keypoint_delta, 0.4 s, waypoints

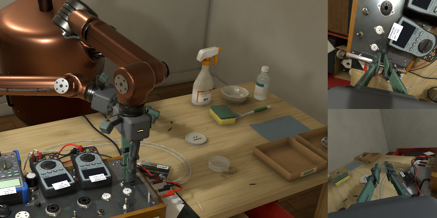R 12 721 1324, 93 17 -31, -32 0 -95, 18. L -38 750 1059, 0 100 0, -51 0 86, 13. Camera 1659, 3 47 88, 100 -7 0

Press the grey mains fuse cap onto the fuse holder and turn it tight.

R500500500500501499500501499 L497502499507499488493499510
